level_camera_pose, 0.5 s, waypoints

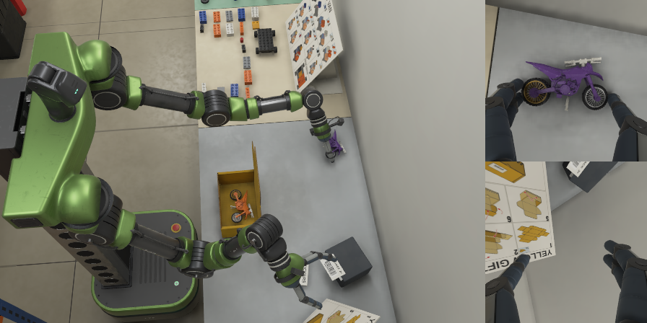R 188 1318 357, 82 56 -11, 30 -26 92, 114, tips 0 -66 146, 12 65 147, -12 65 147. L 288 1598 970, 31 95 5, 15 0 -99, 126, tips 0 72 144, 12 -71 146, -12 -71 146. Base. Camera 2419, -2 87 49, 100 3 0
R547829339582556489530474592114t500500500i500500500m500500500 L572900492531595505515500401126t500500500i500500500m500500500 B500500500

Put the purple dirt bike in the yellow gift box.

L572897492531595505515500401108t500486504i500512504m500512503
